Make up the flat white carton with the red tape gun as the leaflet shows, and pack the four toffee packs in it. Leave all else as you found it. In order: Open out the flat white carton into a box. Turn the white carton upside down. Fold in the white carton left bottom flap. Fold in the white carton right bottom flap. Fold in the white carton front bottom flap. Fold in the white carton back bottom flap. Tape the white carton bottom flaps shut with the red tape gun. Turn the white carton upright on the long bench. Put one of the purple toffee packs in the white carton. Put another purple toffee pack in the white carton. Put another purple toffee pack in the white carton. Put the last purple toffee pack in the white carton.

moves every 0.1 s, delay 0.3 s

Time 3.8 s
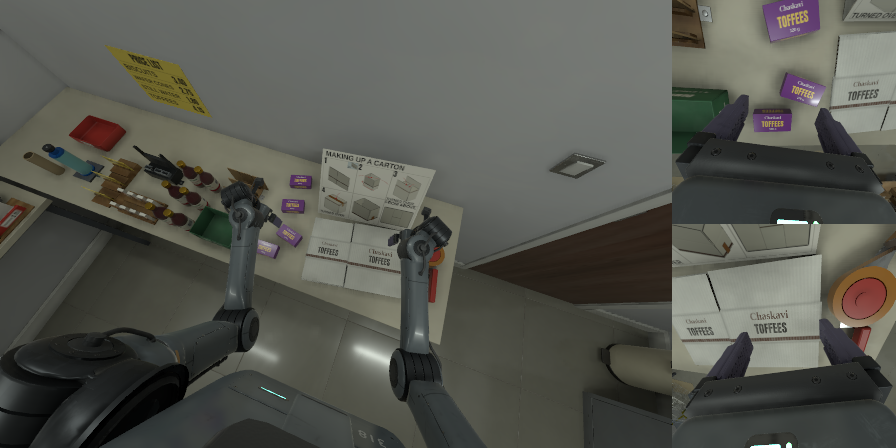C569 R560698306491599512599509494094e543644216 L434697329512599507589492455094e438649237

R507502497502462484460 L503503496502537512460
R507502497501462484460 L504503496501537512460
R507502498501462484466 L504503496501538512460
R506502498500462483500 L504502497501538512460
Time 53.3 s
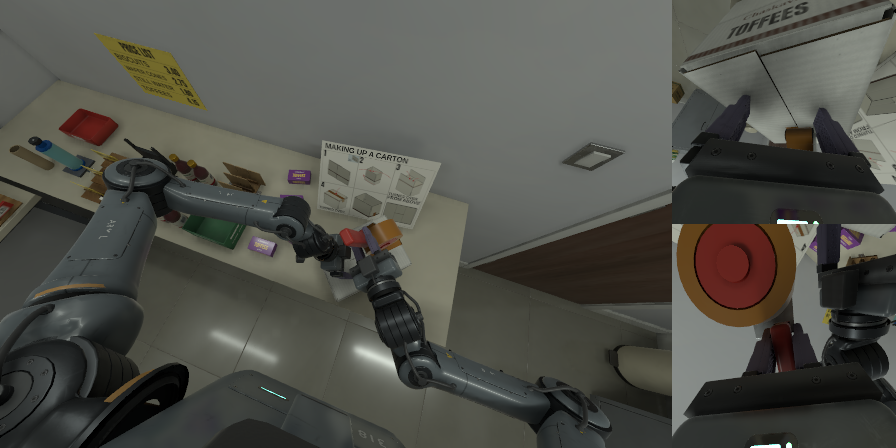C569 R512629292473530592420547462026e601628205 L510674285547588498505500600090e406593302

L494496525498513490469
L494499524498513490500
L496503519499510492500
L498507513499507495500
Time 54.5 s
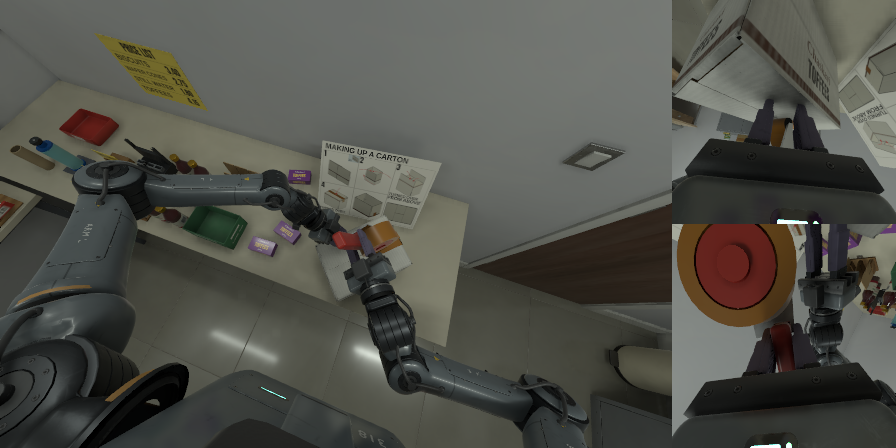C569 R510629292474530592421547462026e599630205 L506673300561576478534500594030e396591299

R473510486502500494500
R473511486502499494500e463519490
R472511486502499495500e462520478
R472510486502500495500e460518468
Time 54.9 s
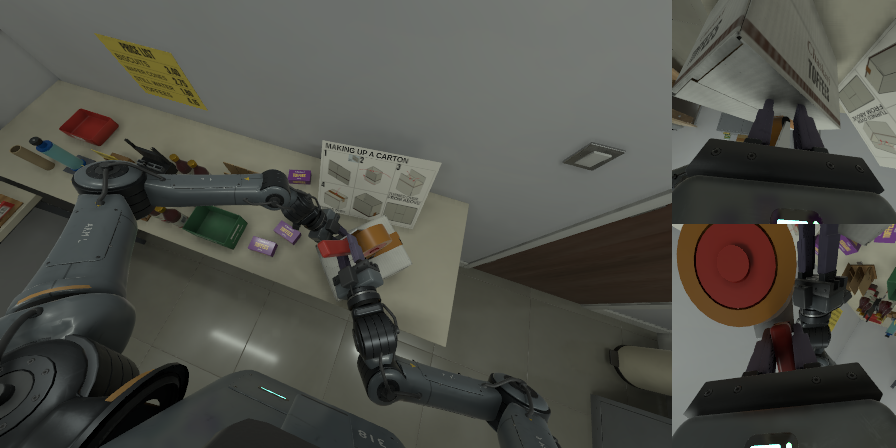C569 R503631288477528593426557465026e587638204 L506673300561576478534500594030e397591299

R473510486502500495500e462513470
R473510486502500495500e465509472
R473510487502500495500e468507476
R473510487502500495500
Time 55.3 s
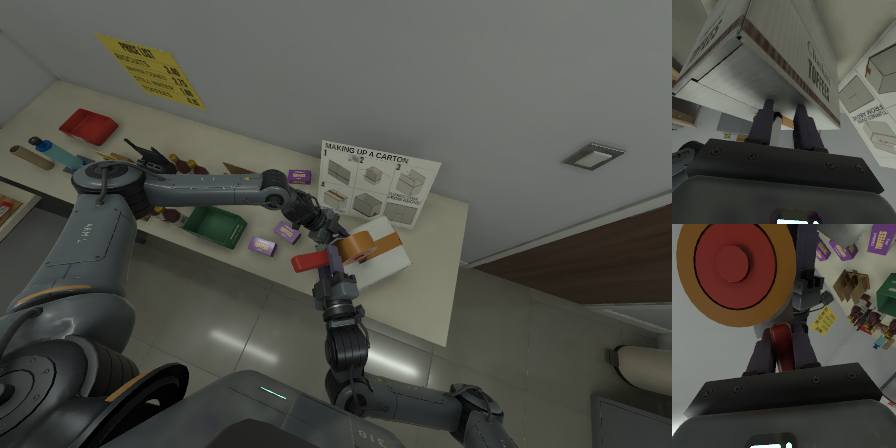C569 R491634283480525595434568468026e569646195 L506673300561576478534500594030e396591299

R473509487502499495500e473502483
R473509486501499496500e472501478
R473509486501500496500
R473509487502500497500
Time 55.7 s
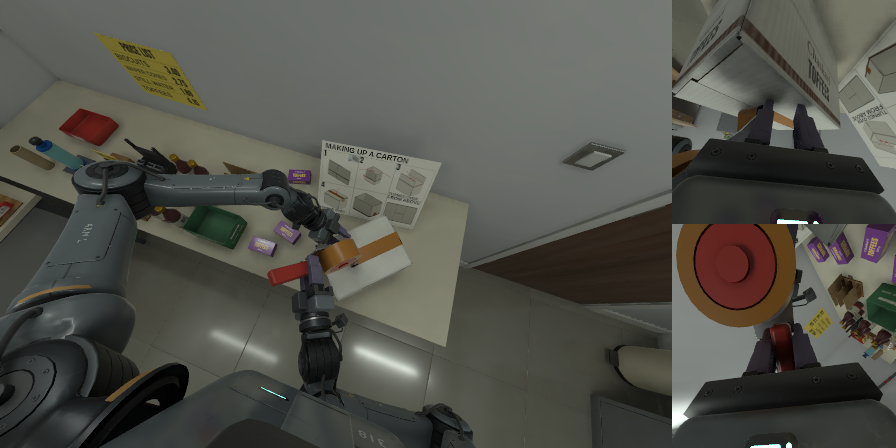C569 R480638278483521596443577473026e556650186 L506673300561576478534500594030e396591299

R473508487501499497500
R474508487501499497500
R476508488501500497500e478496488
R478507489501500498500e478495482
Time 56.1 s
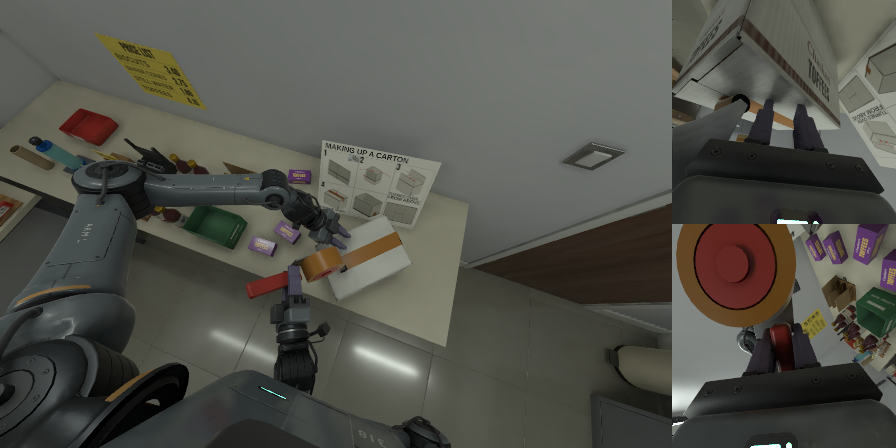C569 R469641272485518597451584477026e544650179 L506673300561576478534500594030e396591299

R480507489501500498500e482495486
R484508491500500498500
R488510494500500499500
R494512497501500499500
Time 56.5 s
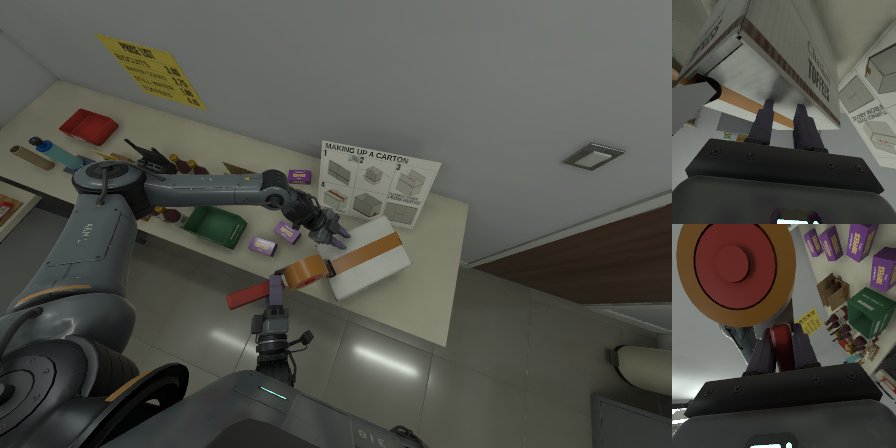C569 R458644267486516598458588480026e535648174 L506673300561576478534500594030e396591299

R499513499502499497500
R504513501502499495500
R507512502502500495500
R507513503502501496500
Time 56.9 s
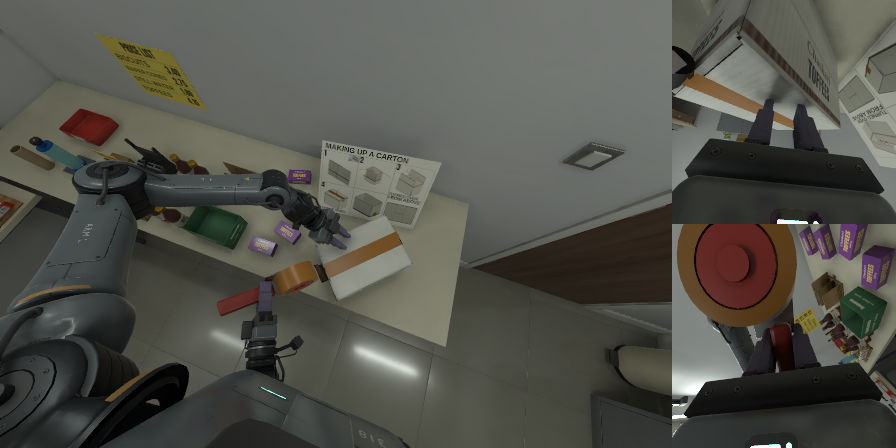C569 R452649264487515598460589481026e530647172 L506673300561576478534500594030e397591299

R505514503502501496500
R504515502
R504516502503500495500
R504516502
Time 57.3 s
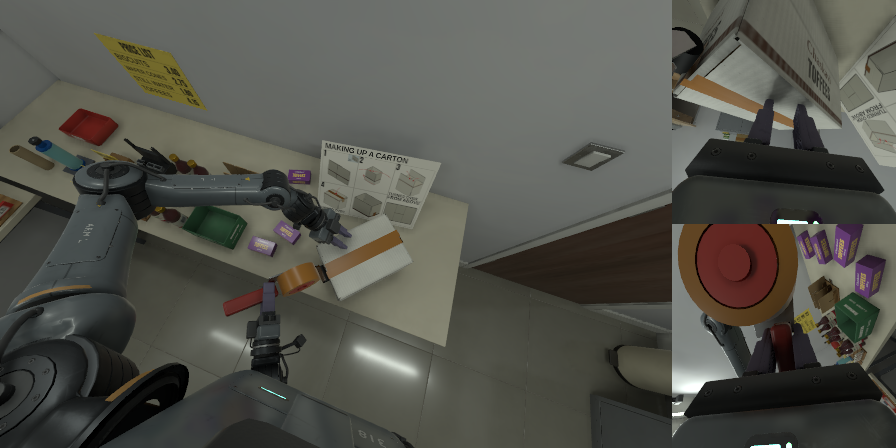C569 R453655264486515598462590481026e532647172 L507673301562576479533499594030e397591299

R505514503502501496500
R510500505499501502500
R516485508496500508500
R520479509495500511500
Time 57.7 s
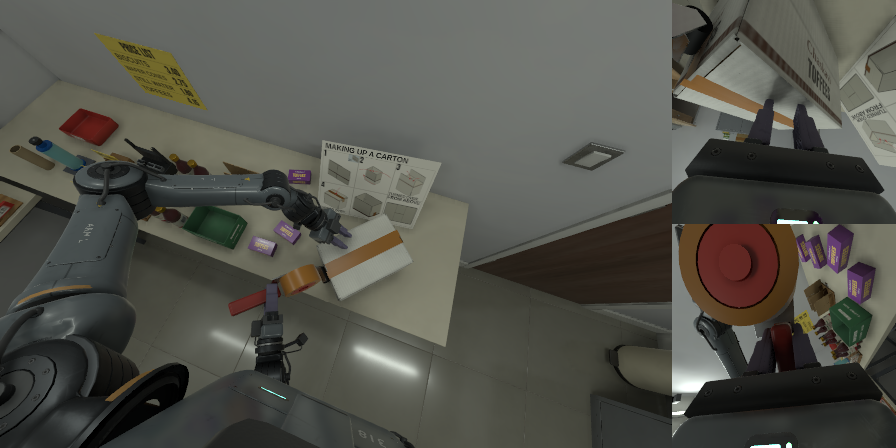C569 R453662264486514598463591482026e532647172 L507673301562576479533499594030e397592299

R521478510495501512500e519503503
R521480510495501512500
R521481510495500512500
R521482510495500512500
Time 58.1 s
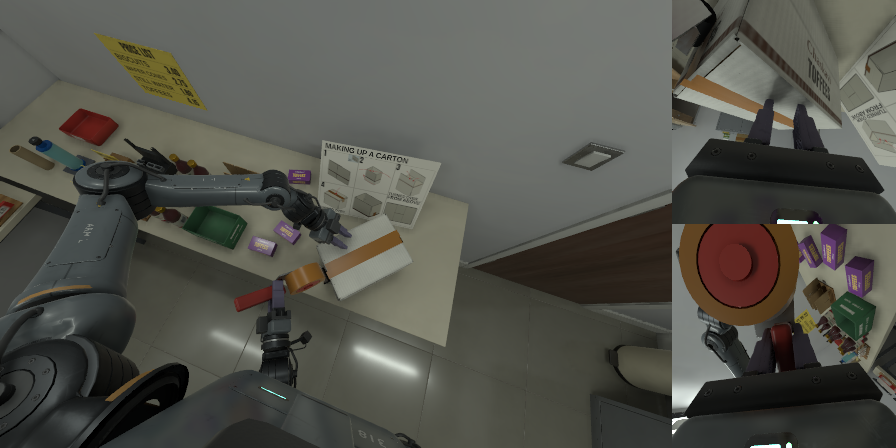C569 R458659266484520597450583475026e537648171 L507673301562576479533499594030e397592299

R520484510495500511500
R514489507498500505500
hold
hold
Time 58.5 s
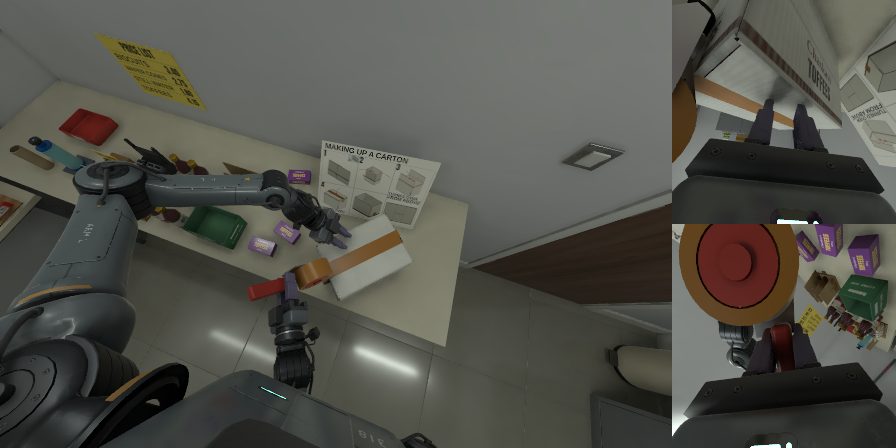C569 R466651270479526594432565467026e545649172 L507673301562576479533499594030e397592299

hold
R495489496503498498500 L494501502
R487477490505494498500 L492495508499500502470
R483466486506489500500 L491490514499499501500
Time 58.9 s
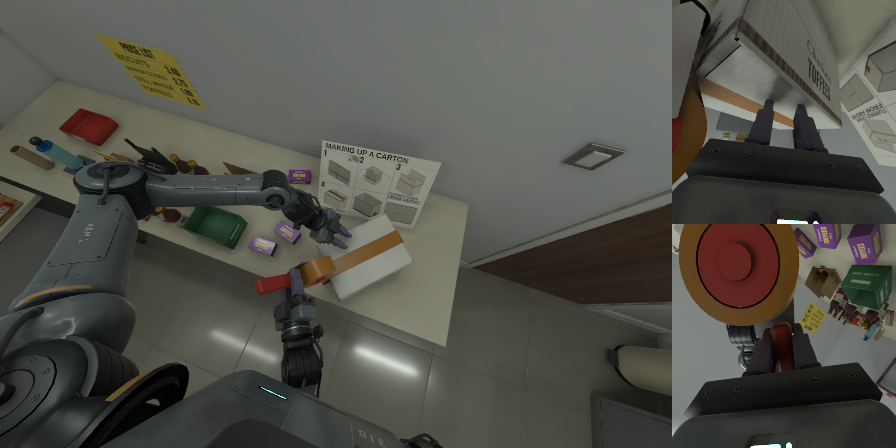C569 R468649272477528593427559464026e547649172 L507673301562576479533499594030e397592299

R491463488506485501500 L491487518499498500500e494488501
R506468493505482497500 L491489516497496499500
R520477500504481491500 L492492512495494499500
R535489508503481485500e575486537 L493496507493491498500
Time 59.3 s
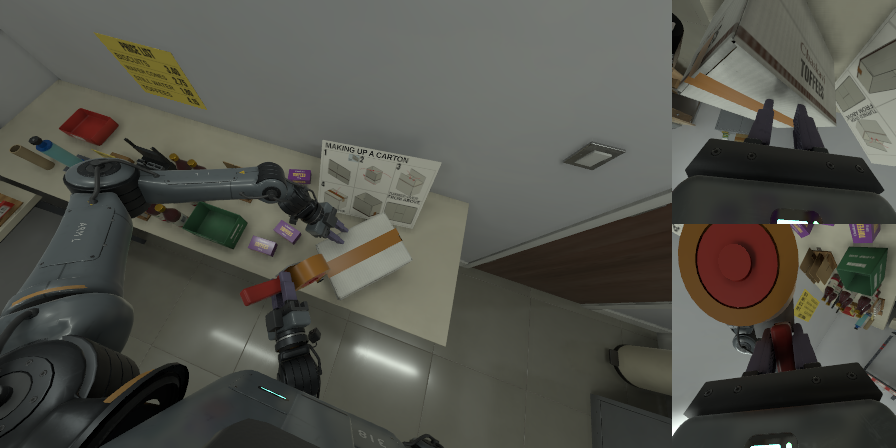C569 R463638267466522591432561460026e548649172 L504670305561576478532501595025e395589299

R545500514502483480500e587472544 L495498502491489497500
R549506517501485479500e586458543 L496499499491489497500
R547508517500487480500e579447540 L496499498491489497500
R547509517500488480500e567439537 L495499498491489497500
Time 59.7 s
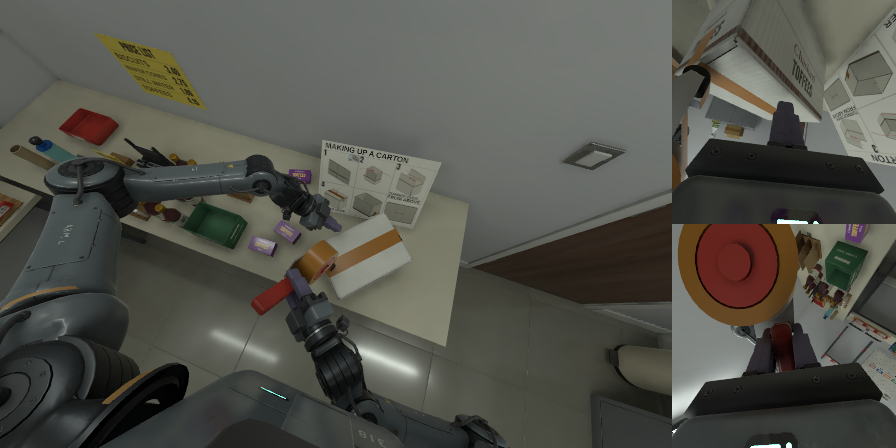C569 R474630268445526579456572446026e572646183 L500667309565573479522509597000e391587298

R547508517500488479500e554438531 L496499498491490497500
R549509517500488479500e541441524 L496499498492489498500
R554512518500487477500e532445517 L495499495490488497500
R558514517499487476500e525452509 L495499491489486496500
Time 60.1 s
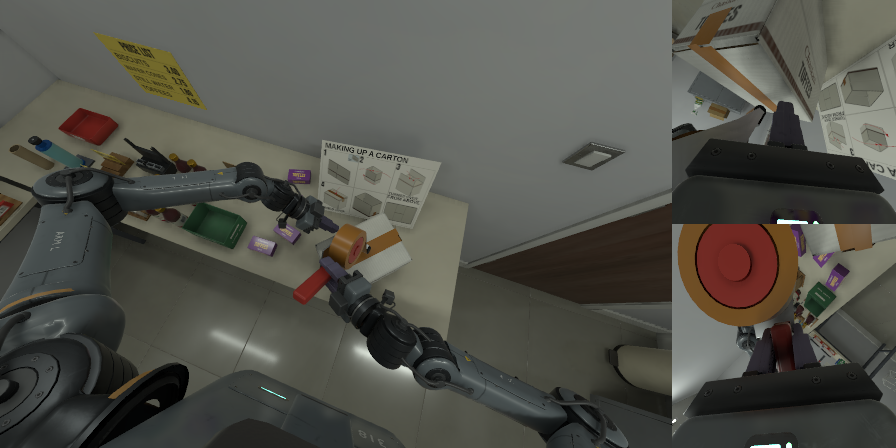C569 R494634275440544567491579440026e606625201 L498667308572567481506521598000e385589294

R561518513499487475500e519461501 L495497483488484496500
R562523508499487475500e514470495 L495496473486483496500
R562528501498488476500e511478491 L495496463484481495500
R563531498498488476500e509484488 L495495457484480494500
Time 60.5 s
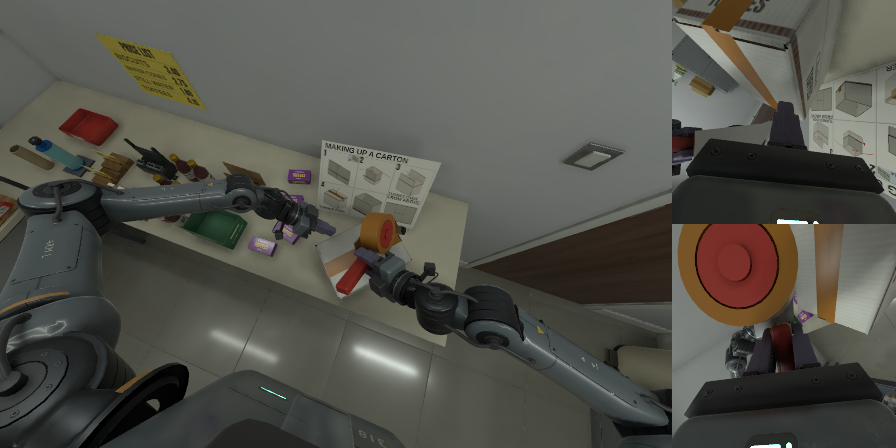C569 R517640282446564555530575441026e621601208 L496666305578561486488536592000e380591289

R563533495499488476500e506488488 L494494453483479494500
R563533495499489476500 L494494452483479494500
R563533496499489476500 L494494452483479494500
R563533496499489476500 L494494452483479494500
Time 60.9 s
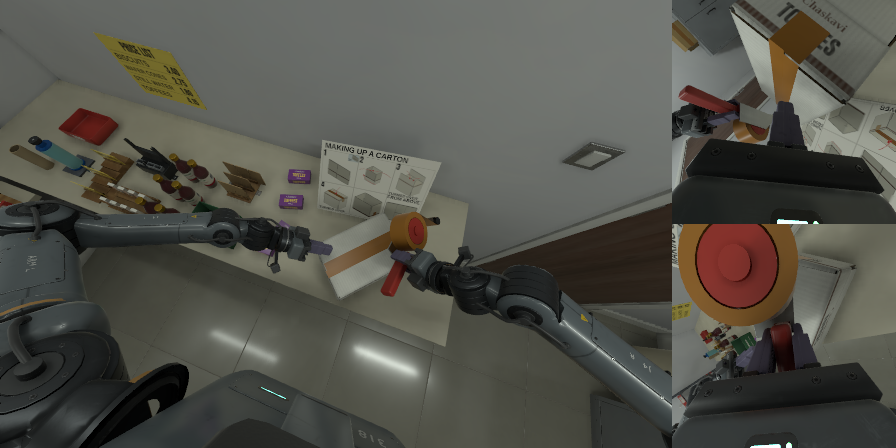C569 R545654282463583543565556448026e626591205 L494664288585552497467558574000e370592279

R558536497499490478500 L494496453483479495500
R552540499499490481500 L494497454483479495500
R543547503499492485500 L493499456483479494500e502527478
R535552506499494488500 L493501457483479494500
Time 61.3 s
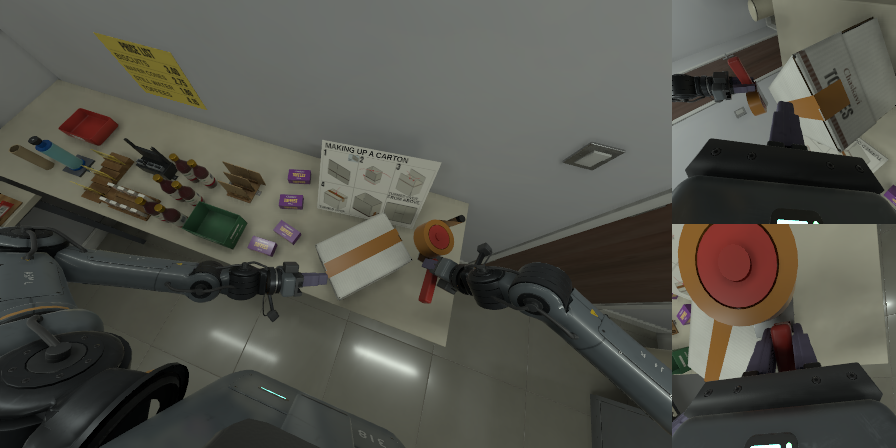C569 R572669281488592536588527461026e628588201 L491661267588546512454578543000e363594268

R527556508500495491500e492517510 L493503460484479495500
R522556508501496494500 L494503463485480496500
R517551507501497496500 L495503471489484496500
R511545505501497497500 L496502480492489497500
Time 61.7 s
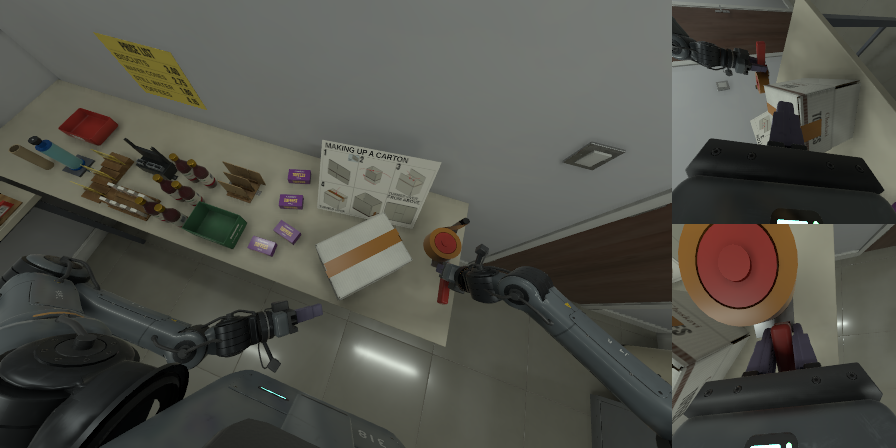C569 R590691282504595532596506472026e626593201 L489661247585544528453588505000e363605258

R505536505 L498501489495494498500
R501527503502500499500 L500501495498497499500
R499520502
R499516501502500500522
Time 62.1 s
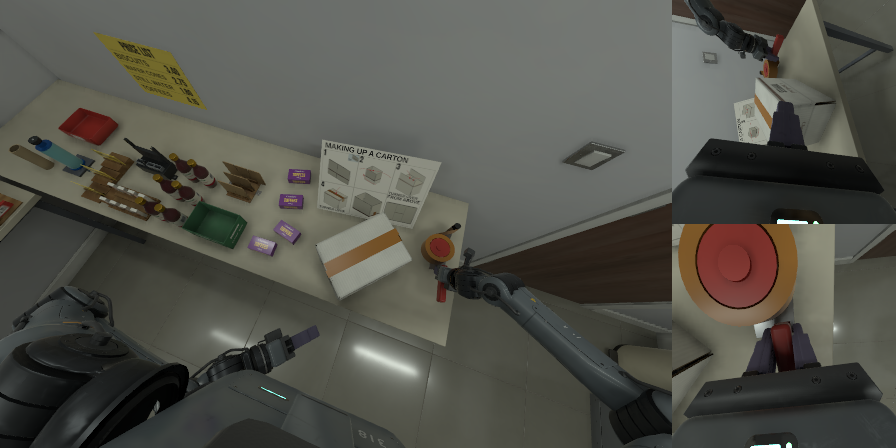C569 R597713284508595531597500477026e621602207 L487662235580545539459589481000e367617244

R500508501
R499503500
hold
hold
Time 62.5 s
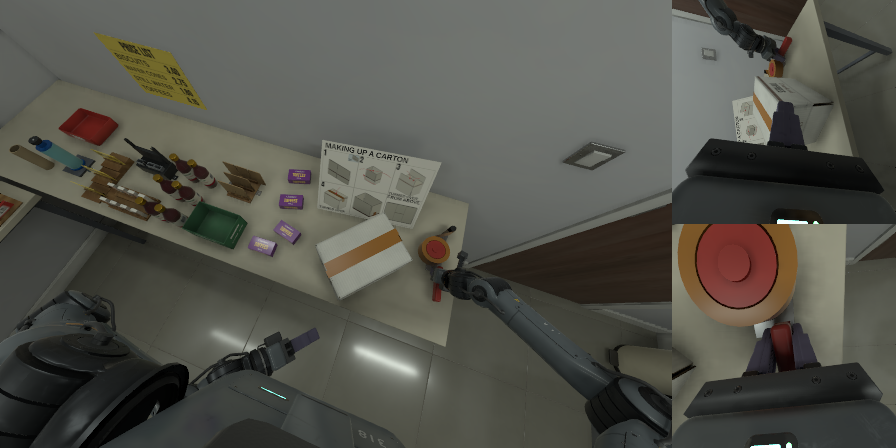C569 R597721285509594533597499477026e618607209 L487662235580545540460589480000e367619242

hold
hold
hold
hold
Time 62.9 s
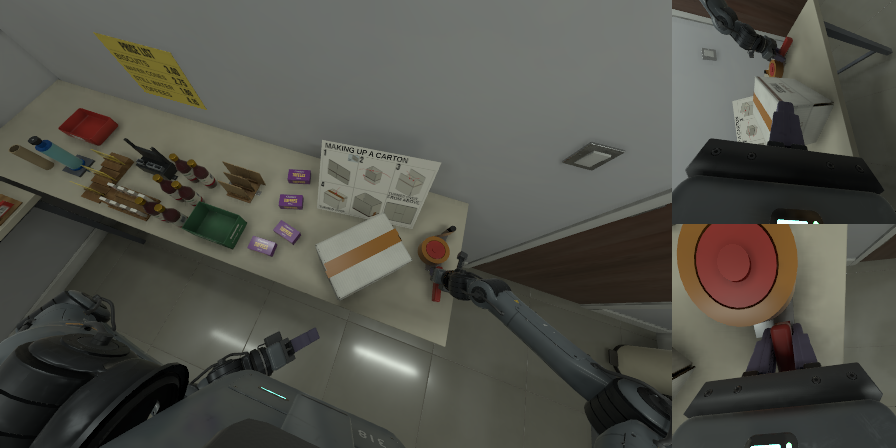C569 R597722285508594534597500477026e617607209 L487662235580545540460589480000e367619242

hold
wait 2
R498479498500501503500
R495457496499502507460
R493450495498506513460
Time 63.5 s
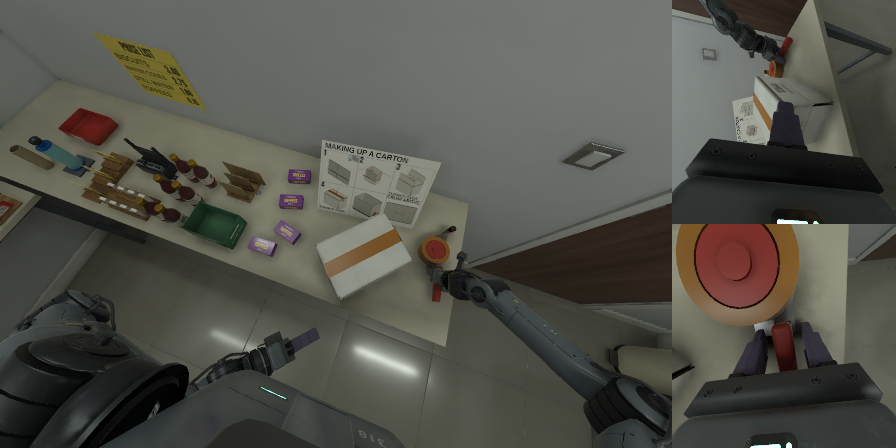C569 R597722285508594533597500477048e617607209 L487662235580545540460589480000e367619242

R487454494496510519460
R483458492492515524500 L499500500
R481462492489519527500
R481467494485523527500
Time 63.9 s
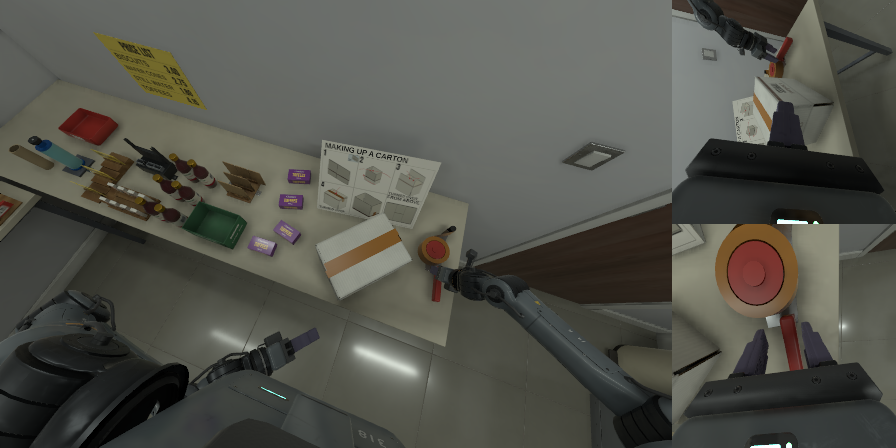C569 R595708284500595532596510472048e623600204 L487662235580545540460589480000e367619242

R481471494480526525500e500494511
R481474495476526523466e498496516
R482476496474526520500
R482478495472526517500
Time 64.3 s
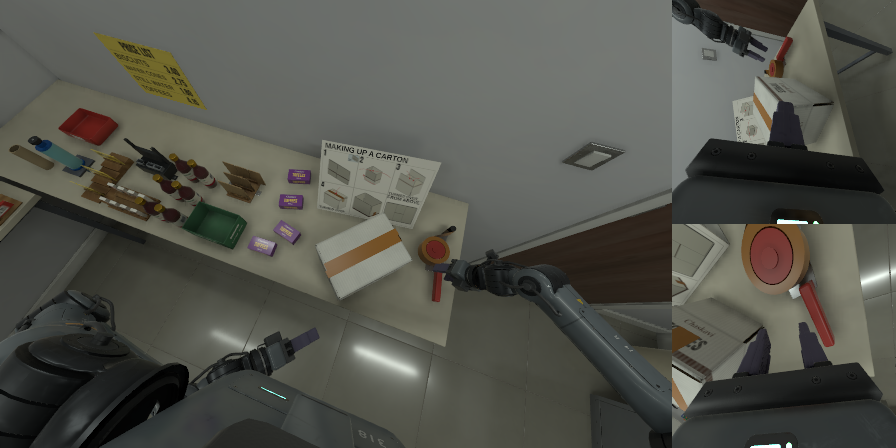C569 R588691280471593521575536444034e626594201 L487662235580545540460589480000e367618242

R483479495471526515500
R483480495469525513500e495493522
R484482495468524511500e496486525
R485483496467523508500e496482527
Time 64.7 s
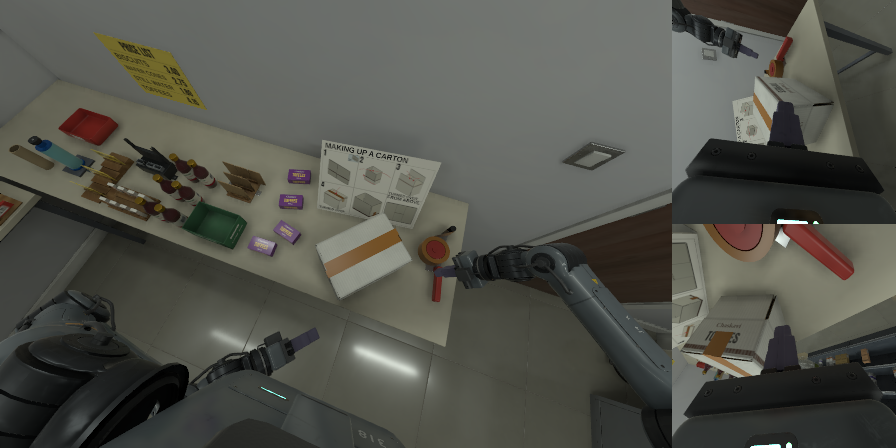C569 R580680278449586502535523409000e624594208 L487662235580545540460589480000e367619242

R485485495465522506500e494482529
R485485495464520504500e491485529
R485486495463519502500e488487527
R485488496463518500500e487486529
